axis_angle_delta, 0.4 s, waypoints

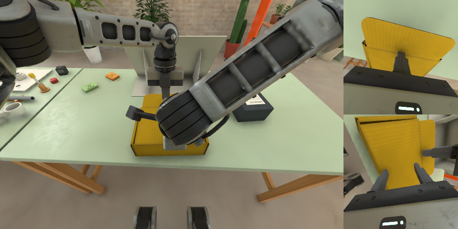R 352 5 116, 56 9 -83, 83 1 56, 70. L 466 21 109, -21 0 -98, 2 -100 0, 0. Base. Head 0 48. Camera 118 0 427, 67 0 -74, 0 -100 0

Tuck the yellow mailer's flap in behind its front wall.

right position: 0.0 0.0 -0.3; rotation: 0.13 0.91 -0.39 0.2; gripper: 7.0
left position: 5.6 0.1 -5.0; rotation: -0.42 0.90 -0.15 0.1; gripper: 0.0
base: 0.0 0.0 0.0
head: -0.1 0.0
